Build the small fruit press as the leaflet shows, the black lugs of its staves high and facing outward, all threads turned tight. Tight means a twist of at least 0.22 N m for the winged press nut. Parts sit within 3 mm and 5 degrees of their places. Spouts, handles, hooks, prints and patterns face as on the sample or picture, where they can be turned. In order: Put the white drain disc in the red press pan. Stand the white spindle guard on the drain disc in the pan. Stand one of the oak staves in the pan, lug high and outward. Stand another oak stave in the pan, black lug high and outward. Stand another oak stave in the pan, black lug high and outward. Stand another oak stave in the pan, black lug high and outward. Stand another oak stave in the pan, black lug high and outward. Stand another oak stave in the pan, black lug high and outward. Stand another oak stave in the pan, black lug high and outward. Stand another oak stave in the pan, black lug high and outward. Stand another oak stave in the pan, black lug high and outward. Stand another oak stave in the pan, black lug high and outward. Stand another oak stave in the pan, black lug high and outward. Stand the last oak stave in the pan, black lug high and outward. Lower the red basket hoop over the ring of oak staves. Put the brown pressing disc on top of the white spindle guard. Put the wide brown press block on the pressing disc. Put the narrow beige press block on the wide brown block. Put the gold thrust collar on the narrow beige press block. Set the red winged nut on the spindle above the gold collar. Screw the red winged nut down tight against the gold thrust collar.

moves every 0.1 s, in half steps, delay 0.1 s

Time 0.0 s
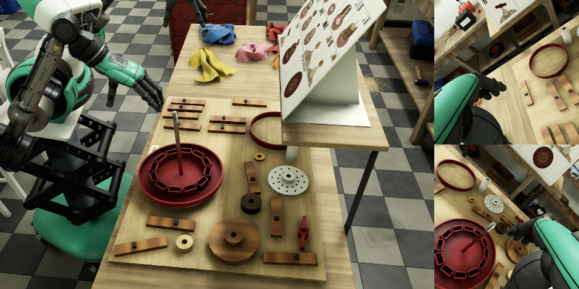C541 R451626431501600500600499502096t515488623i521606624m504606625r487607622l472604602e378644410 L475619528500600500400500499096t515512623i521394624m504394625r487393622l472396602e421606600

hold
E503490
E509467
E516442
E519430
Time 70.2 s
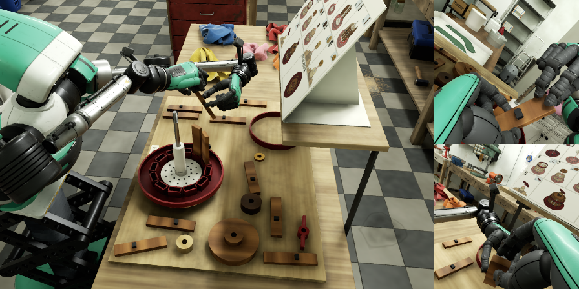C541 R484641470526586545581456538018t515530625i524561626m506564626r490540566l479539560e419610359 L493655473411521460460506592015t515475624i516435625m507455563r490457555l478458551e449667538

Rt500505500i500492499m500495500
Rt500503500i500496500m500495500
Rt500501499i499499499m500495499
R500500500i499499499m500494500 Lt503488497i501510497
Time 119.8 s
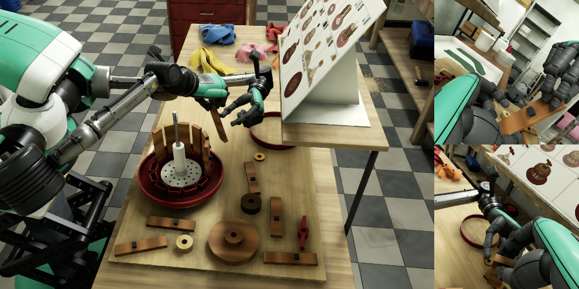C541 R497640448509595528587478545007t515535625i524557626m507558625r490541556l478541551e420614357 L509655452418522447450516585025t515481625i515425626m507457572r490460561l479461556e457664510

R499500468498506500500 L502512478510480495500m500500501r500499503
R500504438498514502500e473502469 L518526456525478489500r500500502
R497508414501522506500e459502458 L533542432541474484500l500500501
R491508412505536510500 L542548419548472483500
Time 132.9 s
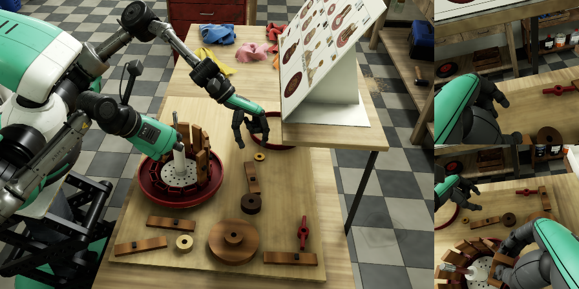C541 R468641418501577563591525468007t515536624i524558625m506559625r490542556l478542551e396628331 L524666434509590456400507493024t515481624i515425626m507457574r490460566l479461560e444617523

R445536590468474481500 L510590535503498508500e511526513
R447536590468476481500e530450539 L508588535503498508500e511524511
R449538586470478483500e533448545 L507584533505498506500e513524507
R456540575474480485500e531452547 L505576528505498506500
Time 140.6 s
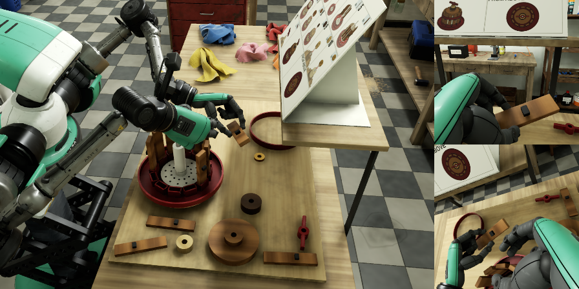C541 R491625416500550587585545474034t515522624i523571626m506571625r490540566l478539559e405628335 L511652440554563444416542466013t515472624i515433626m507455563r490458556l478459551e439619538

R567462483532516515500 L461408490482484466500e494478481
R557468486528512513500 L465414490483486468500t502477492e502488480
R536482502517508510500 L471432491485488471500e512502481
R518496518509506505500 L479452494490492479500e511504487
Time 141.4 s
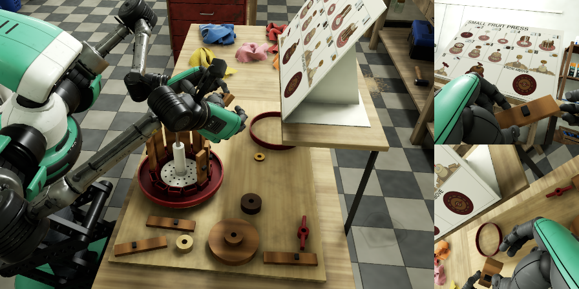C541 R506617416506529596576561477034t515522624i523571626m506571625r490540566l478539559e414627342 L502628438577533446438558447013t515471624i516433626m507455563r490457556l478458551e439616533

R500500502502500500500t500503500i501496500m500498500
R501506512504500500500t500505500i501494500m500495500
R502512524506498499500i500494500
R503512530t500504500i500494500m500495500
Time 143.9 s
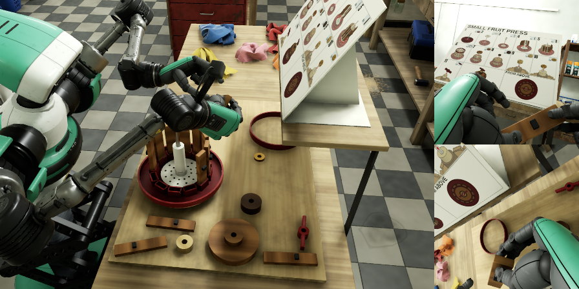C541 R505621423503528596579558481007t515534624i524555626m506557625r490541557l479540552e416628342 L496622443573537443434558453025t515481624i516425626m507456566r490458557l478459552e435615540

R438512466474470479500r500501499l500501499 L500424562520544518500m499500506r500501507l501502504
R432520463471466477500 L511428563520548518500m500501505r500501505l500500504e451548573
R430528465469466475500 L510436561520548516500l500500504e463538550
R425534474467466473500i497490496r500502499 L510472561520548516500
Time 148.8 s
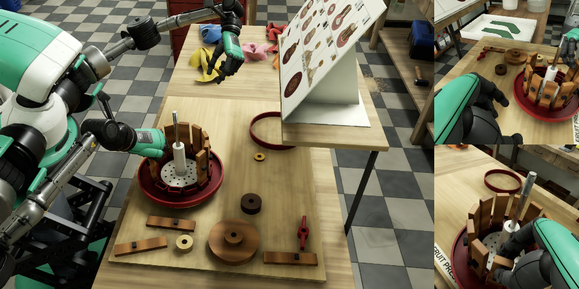C541 R456666431488592538595499532010t515531624i523556626m506557625r490543556l478542551e400637329 L499647496449581472452501588028t515483624i515423626m506457574r490460566l478461560e438638552

R500474500t500495500i500507500m500506500r500499501l500499501
R498464500t500491500i500512500m500510500r500499502
R494460499t501494500m500509500r500498506l501498505
R485466495500500502500t501498500r500499504l501499504
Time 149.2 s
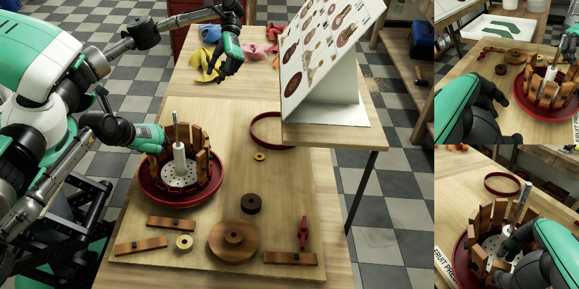C541 R456661431488592538595499532022t514527625i523563626m506564625r490542557l478541552e400636330 L499647496449581472452501588028t515483624i515423626m506457574r490460566l478461560e438638552

R477480490r500497504l501498504e481496494
R474494487500502504500r500498504l500500504e475498491
R483500492l500500504
hold
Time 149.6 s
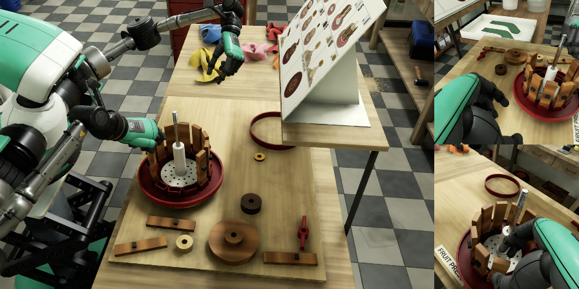C541 R452657429487592538595501531030t515524625i523569626m506569625r490539562l479539557e397635329 L499647496449581472452501588028t515483624i515423626m506457574r490460566l478461560e438638552

Rr500501501
R500500500r500501501
hold
Rt500496501i500506501m500496498
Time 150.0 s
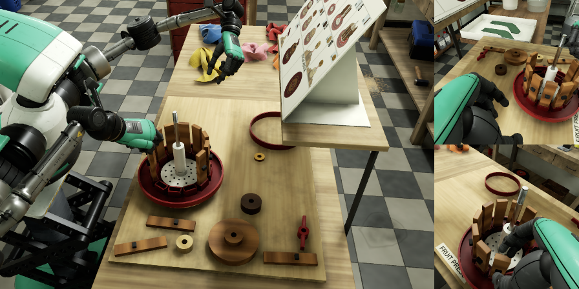C541 R451657429486591538595501531030t515525625i523569626m506569625r490540565l479539560e397635329 L499647496449581472452501588028t515483624i515423626m506457574r490460566l478461560e438638552

Rt500485502i498518502m499483486
Rt500473501i495529500m499477470r500500501
Rt500469498i494529497m500480459
Rt500477496i494519496m501492468
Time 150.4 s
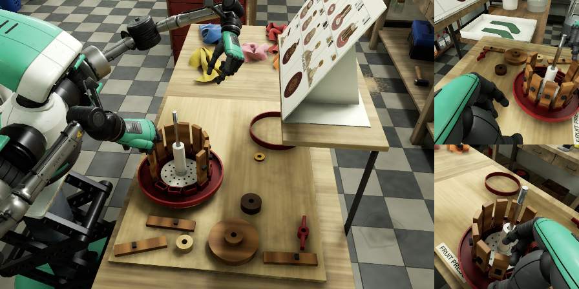C541 R451657429486591538595501531051t515505627i520592627m505549603r490540566l479539560e397635329 L499647496449581472452501588028t515483624i515423626m506457574r490460566l478461560e438638552

Rt500488497m501499481
Rm501499491
Rm500499495
R500496498500498498500t500507501i499497501
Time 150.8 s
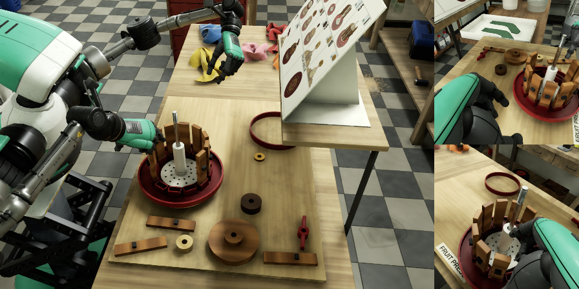C541 R451657429486591538595501531072t515488623i516605624m506544576r490540566l479539560e397635329 L499647496449581472452501588028t515483624i515423626m506457574r490460566l478461560e438638552

R499486492500492498500t500511501i499492501
R500476484498484496500t500512501i500489501
R501484468495470492500t500513500i500488500
R501500452495456488500t500513500i500488500
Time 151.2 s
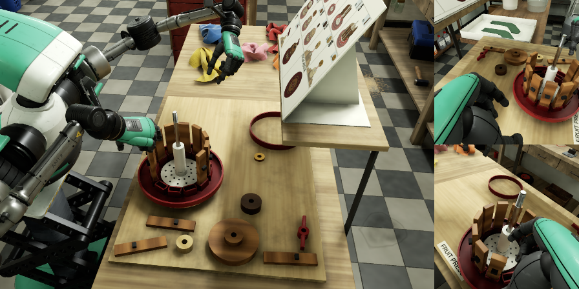C541 R451654427486592536592499539055t515500624i515595625m506544574r490540566l479539560e396635328 L499647496449581472452501588028t515483624i515423626m506457574r490460566l478461560e438638552

R502512441492448485500t500513500i500487500
R502520439492444485500t500514500i500487500
R500532440492444485500t500505500i500489500
R498546440492444485500t500503500i500495500
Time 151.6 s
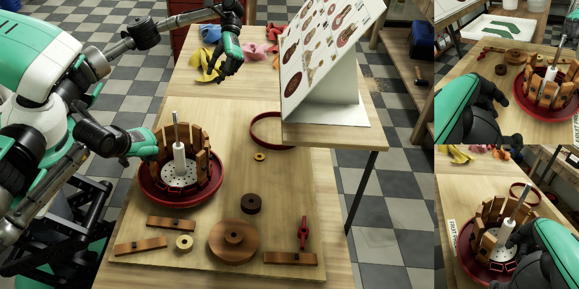C541 R451657415484595525572494570031t515516624i515579625m506544574r490540566l479539560e391642325 L499647496449581472452501588028t515483624i515423626m506457574r490460566l478461560e438638552

R498558440490444485500t500502500i500496500
R500566440490444485500i500498500
R500566440490444485500t500499500i500499500
R498564438492444485500t500505499i500494499m500500499r500500499l500500499
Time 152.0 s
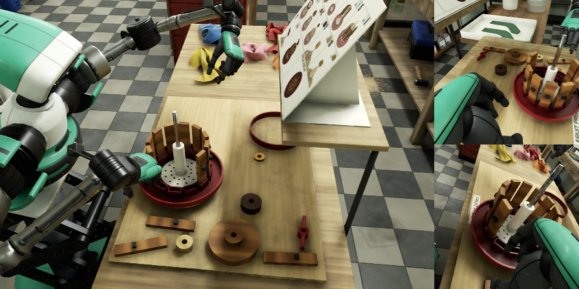C541 R452670401486598513539493592026t515518624i515575625m506543574r490540566l479539560e388648323 L499647496449581472452501588028t515483624i515423626m506457574r490460566l478461560e438638552

R498560438492444485500t500502500i500499500m501500500r499500500l501500500
R498558440492444485500t500505500i500496500m500500499
R498556442490446485500t500499501i500502501m500500501e504500500
R499554448490450485500t500499500
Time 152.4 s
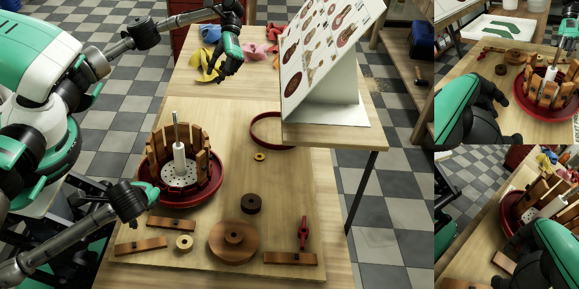C541 R452682388494600504499496600022t515521624i515572625m506543573r490540566l479539559e386651323 L499647496449581472452501588028t515483624i515423626m506457574r490460566l478461560e438638552

R498550464495466488500
R498546484498484496500
R499530494
hold
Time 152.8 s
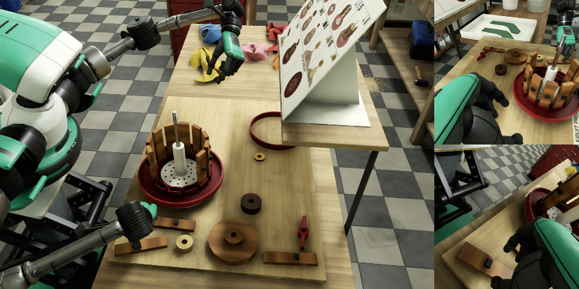C541 R452693382499600500479500598024t515519624i515574626m506543574r490540566l479539560e386652323 L499647496449581472452501588028t515483624i515423626m506457574r490460566l478461560e438638552

hold
hold
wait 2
R500504502
R502508502500500498500
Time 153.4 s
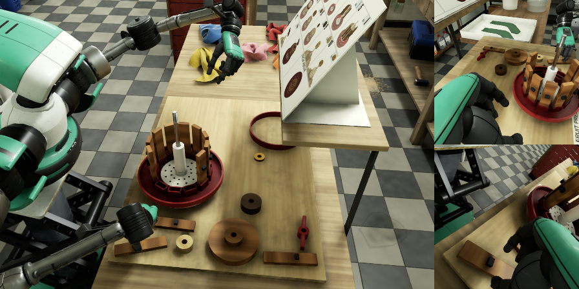C541 R452693382499600500479500598024t515519624i515574626m506543574r490540566l479539560e386652323 L499647496449581472452501588028t515483624i515423626m506457574r490460566l478461560e438638552

R502510502
R502510500
R502510500
R500510500
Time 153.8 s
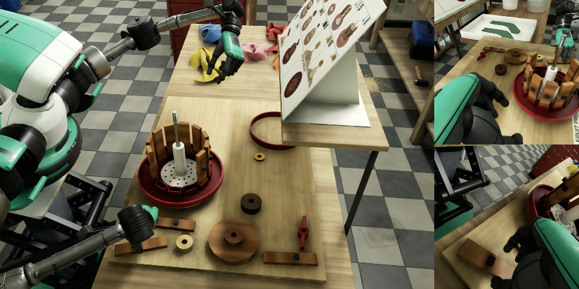C541 R452695382500600500479500598024t515519624i515574626m506543574r490540566l479539560e386653323 L499647496449581472452501588028t515483624i515423626m506457574r490460566l478461560e438638552

R500510500
R500510500
R500510500
R500510500
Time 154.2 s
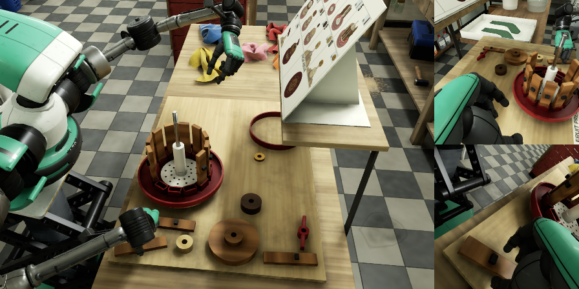C541 R452698382500600500479500598024t515519624i515574626m506543574r490540566l479539560e386653323 L499647496449581472452501588028t515483624i515423626m506457574r490460566l478461560e438638552

R498510500
R498510500
hold
hold
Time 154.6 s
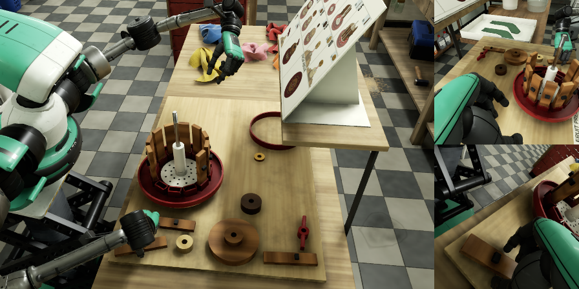C541 R452700382500600500479500598024t515519624i515574626m506543574r490540566l479539560e386654323 L499647496449581472452501588028t515483624i515423626m506457574r490460566l478461560e438638552

hold
Lt500501500i501499500m500500501
Lt500507501i502492501m499499511
Lt500517501i504483501m498485535
Lt500525500i507475499m499463547
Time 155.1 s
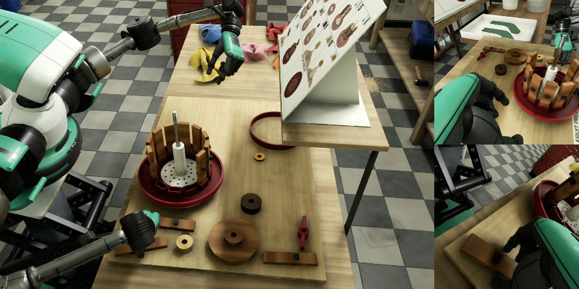C541 R452700382500600500479500598024t515519624i515574626m506543574r490540566l479539560e386654323 L499647496449581472452501588034t515486625i516419627m506457581r490460566l478461560e438638552

R500500500 Lt500523497i506482498m501442537
Li505488498m502457518
Lt500506499m501472502
Lm500488499
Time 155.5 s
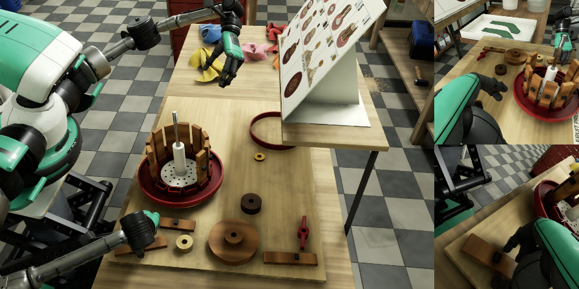C541 R452700382500600500479500598024t515519624i515574626m506543574r490540566l479539560e386654323 L499647496449581472452501588096t515511623i523395625m506403626r490460566l478461560e438638552

Lm500493499
hold
Ri499501499
hold
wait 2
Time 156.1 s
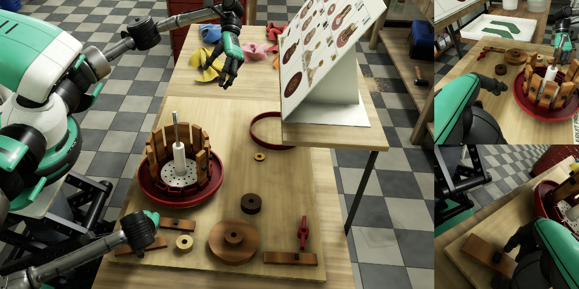C541 R452700382500600500479500598024t515520624i515575625m506543574r490540566l479539560e386654323 L499647496449581472452501588096t515512623i524396625m506394625r490460566l478461560e438638552

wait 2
Rt500501500 L501498494498502498500t500496501i500501500m500501500
R500500500t500505500i501496500 L503496488496502496500t500488502i500507501m500507500
L502494482494502497500t500483501i500511500m500512500
Rt500504500 L504494479494502497500t500486501m500512500
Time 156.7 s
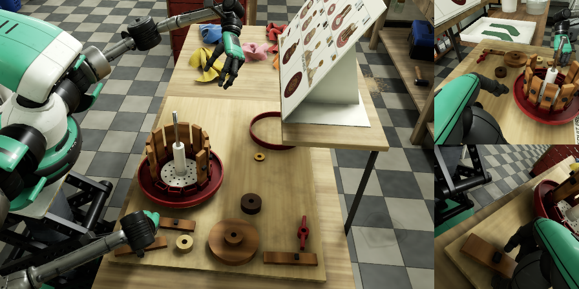C541 R452700382500600500479500598021t515522624i515573625m506543574r490540566l479539560e386654323 L499647494450582470453503588089t515505624i523403627m506398625r490460566l478461560e438638551

Rt500504500i500497500 L503492476491502495500t500489500m500512500
L505492473489502495500t500489500i500506499m500512500
Rt500504500i500497500 L505490469487504493500t500487500i500511500m500512500
Rt500504500i500497501 L507490467485504493500t500488500i500512500m500512500
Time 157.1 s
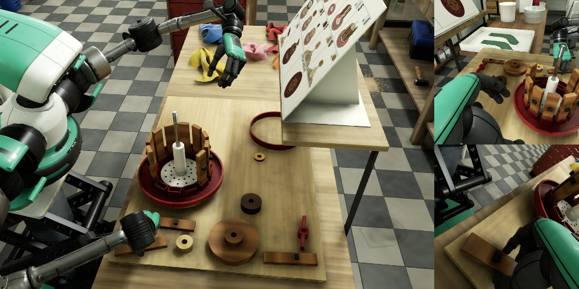C541 R452700382500600499479501598016t515525624i515570625m506543574r490540566l479539560e386654323 L500645489452581466454510588061t515489625i523411625m506414625r490460566l478461560e440639550

Rt500504500 L508490463485504492500t500491500i500512500m500512500
Rt500503499i500498499 L508488463485504492500t500498500i500511500m500505500e513520489
Rt501512497i501490497m500500498r500501498l500500498 L506488461485504492500t500498500i500505500m500505500e519526486
R500498500t501520494i502482494m500500497r500500497 L508490463485504493500t500502500m500501500
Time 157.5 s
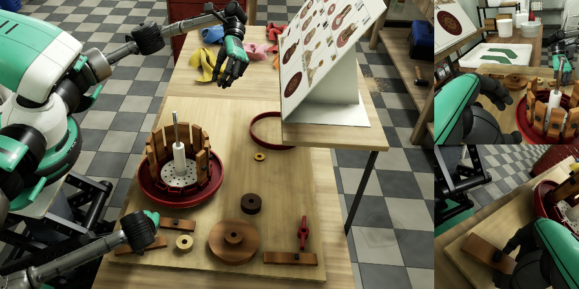C541 R452700382500600500479500598014t515527624i515569625m506543574r490540566l479539560e386654323 L502643481456580459458522588039t515480625i523426625m506425625r490460566l478461560e442641548

R500478500t502522493i503480494m500500497l501500497 L508488461485504493500t501494499i500501500m500504499r500500499l500500499
R504456504502504500500t502522493i503479494m500500497r500500497 L506488463485504492500t500498500i500502500m500502500r499500500l501500500e512518485
R520440514505516506500i503479493m500500497r500500497l501501498 L506490463485504492500t501493499i500503500m500503500r500500499
R537436524507528513500m500500497l500500498 L508490463483504492500t500501500i500501500m500500501r500500501
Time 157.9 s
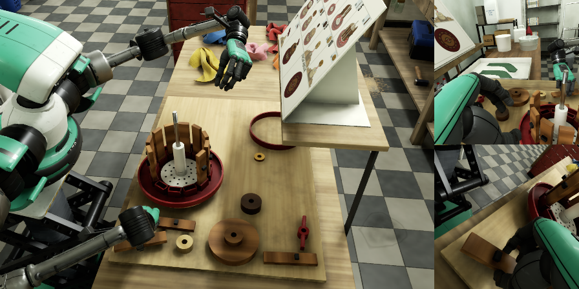C541 R453694382500600501481499598012t515529624i516568625m506544571r490540562l479539556e387653323 L504641473459578452463534586033t515477624i523428625m506429625r490460566l479461559e445645545

R552442535510538521500m500500497r500500497l500500498 L510490461483502494500
R558450538510546523500 L508490463485504493500m500499500e514522478
R560452540512548523500m500500497r500501497l500501498 L506490463485504492500
R560452540512548523500e540482516 L506490461485504492500
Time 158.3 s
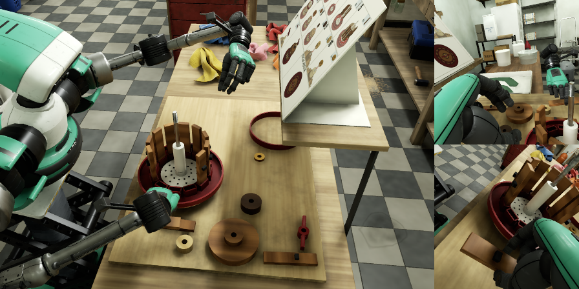C541 R463683390486599509510492599012t515529624i516568625m506544567r490540560l479540554e395651325 L506638465461574445467545583033t515477624i523429625m506429626r490460566l479461560e448648541

R560454540512548523500m500500497r500501498l500501498e536480516 L506488461485504492500
R560454540512550521500 L508488463485504492500e515518470
R558454540512550521500 L508490463485504492500
R558454540512548523500m500501499r500501499l500501499 L508492461485504493500
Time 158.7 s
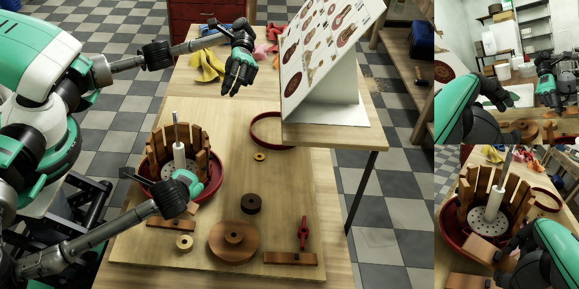C541 R475673399476594525545488588012t515529624i516568625m506544564r490541557l478541552e403647329 L507636457464570438473556579034t515478624i523429625m506429625r490460566l479461560e451651535

R558454538512548523500 L508488461485504493500
R558454538510548523500 L506490463485504492500
R556454538510550521500m500501499r500501499e524470522 L506488465485502492500e511518469
R556454540512550521500e522466522 L505490467485502493500
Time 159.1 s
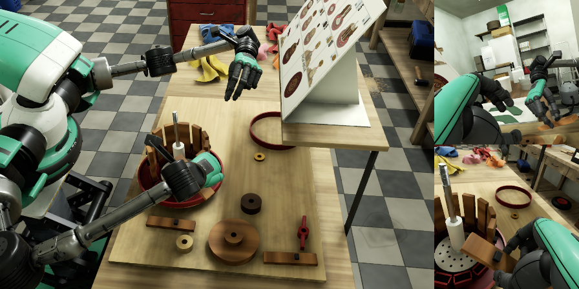C541 R487663408472587542574492567012t515529624i516568625m506545563r490542557l478542551e410643333 L509634449466565432478565573034t515478624i523429625m506429625r490460566l479461560e453654529

R556454540512550523500 L505494469489504495500
R556456538512548523500 L503496474491502495500
R552456537512546521500 L500502478494502497500
R548460535510542519500 L496508482
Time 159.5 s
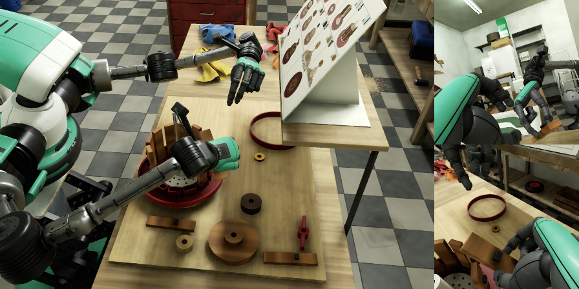C541 R499653417476578558593501538013t515529624i516568625m506545562r490542556l478542551e416637338 L510633442467561428482571568034t515478624i523429625m506429625r490460566l479461560e455656523

R539466528508534515500 L495508486
R528476521505526512500 L493506489
R513488511503516506500e501482510
R502494504502506502500e498488504
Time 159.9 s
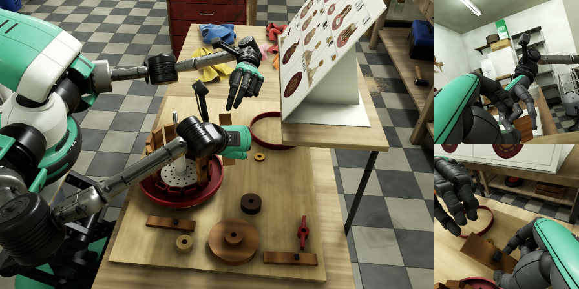C541 R507647423482572567598510516013t515529624i516568625m506545562r490542556l478542551e420631344 L509634440467560428483572568034t515478624i523429625m506429625r490460566l479461560e455658522

L500500500
hold
L500500498t500498500i500503500m500503500
L495506492498498498500t500495500i500505500m500505500
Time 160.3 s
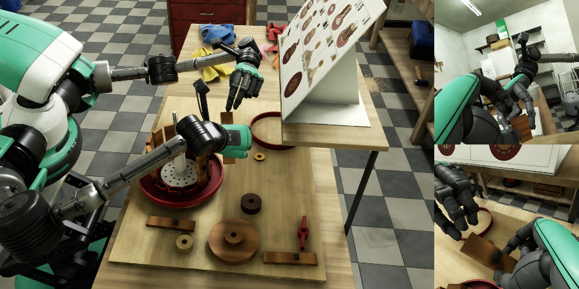C541 R507646423482572568598510515013t515529624i516568625m506545562r490542556l478542551e419630344 L509634439467560428482572568034t515478624i523429625m506429625r490460566l479461560e455658522

L490514485496498496500m500505500
R500500500 L490518479t500496500i500505500m500505500
L490518477t500496500i500505500m500505500
L490516481498500500500i500505500m500505500
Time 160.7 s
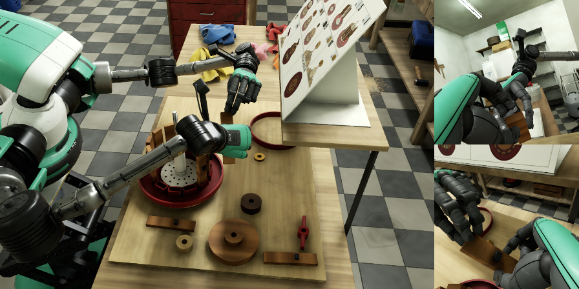C541 R507647423482572567598510515013t515529624i516568625m506545562r490542556l478542551e419630344 L508637436468559426483573566023t515472624i523435625m506435625r490460566l479461560e455661523

L493510487t500496500i500505500m500505500
L495504492t500496500i500505500m500505500
Lt500496500i500505500m500505500
Lt500496500i500505500m500505500
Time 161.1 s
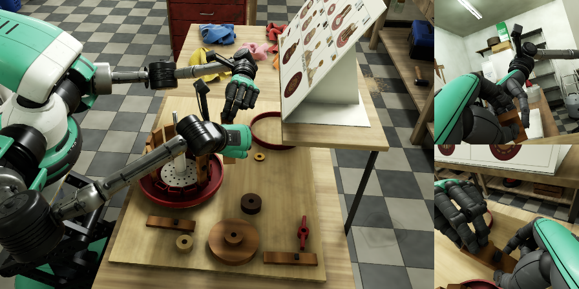C541 R507647423482572567598510515013t515529624i516568625m506545562r490542556l478542551e419630344 L507639433468559426483574565012t515468624i523441626m506441626r490460566l479461560e455664523

Lt500498500i500506500m500506500
Lt500497499i500502499m500502499
Lt500490497i499503498m500503497r500500498l500500499
Lt501483494i499505497m500505496r500500497l500500497
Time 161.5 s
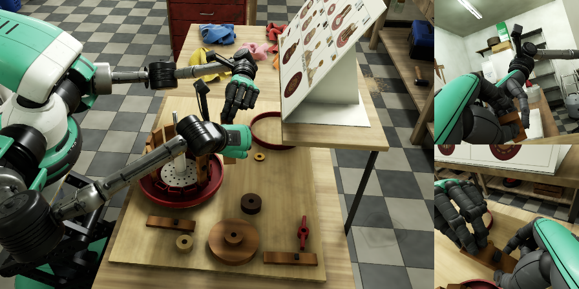C541 R507647423482572567598510515013t515529624i516568625m506545562r490542556l478542551e419630344 L507639433468559426483574565009t515468625i524444626m506444626r490460566l479461560e455664523

Lt501483494i499507497m500507496
Rt502517495i502484496 Lr500500497l501500497
Rt501506499i501495499 Lt501486495i498508497r500500497l501499498
R500498500t500499500i500501500 Ll501499498
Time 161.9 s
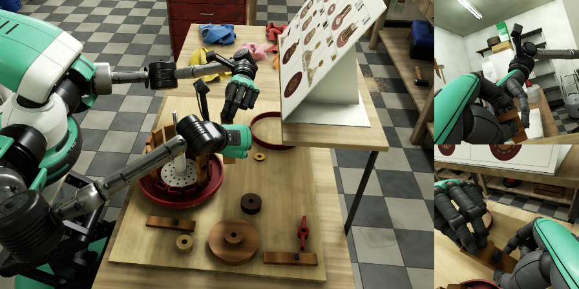C541 R507647423482572567598510515013t515528624i516568625m506545562r490542556l478542551e419630344 L507639433468559426483574565007t515465624i524443625m507443625r490460563l479461556e455664523

Rt500499500i500501500 Lr500500497l500500498
R500494498t500498500i500501500
R502482484t500498500i500502500 Lm499508497r500499497l500500498
R509472467500504500500t500493500i500506500m500499502r500499501l500499501 L498500500502500500500
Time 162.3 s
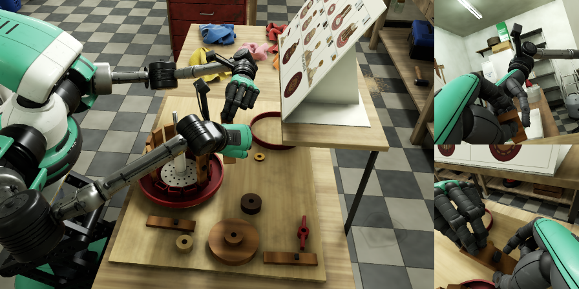C541 R507646422482572567598510515017t515526624i516570625m506545562r490542556l478542551e419630344 L507639433468559426483574565007t515466624i524443625m507443625r490460560l479460554e455664523

R517482452498518500500t500493500m500499505r500497503l500500503 L491504495506502499500
R524504443494534501500i500503500m500499506r500498506l500499504 L480508486510504501500t502485495r499499498l500499498
R528528443492546501500m500500506l501497504 L470512479516508500500
R529544451492554503500m500500506l501498505e475478491 L463516474522510500500
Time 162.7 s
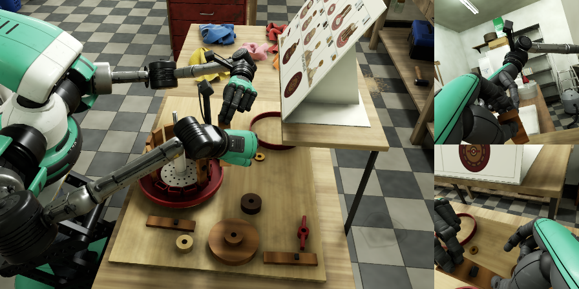C541 R512644412493573568599510499025t515519624i516575625m506544568r490540560l478541554e417629343 L504641432467562429484570569007t516466624i524443625m507444625r490459557l479459552e455663523

R529554455492556503500m500499505r500500502e477474496 L457520470526512499500r500499499l500499499
R529554455490556503500r500500502e485470506 L450522467530512501500
R529554455490556503500m500500502r500500502l500500502e497476510 L450524467534508500500e503468492
R530552457490556501500r500500502e507488513 L453522469534504500500e501464494
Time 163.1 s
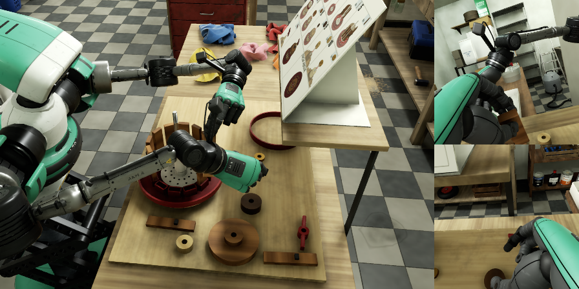C541 R519655402518577561591511460025t515519624i516575625m506543573r490540563l478539559e413624342 L495646426461575446490555583007t516466624i524443625m507444625r490458556l478458551e456659521

R530554457492558501500r500500502 L459518474534500500500
R532556456492558503500r500500502e529496527 L466518479534496500500
R532554458490558503500e537506530 L472514485534490500500
R532554458490556503500e544508538 L477512488532484501500
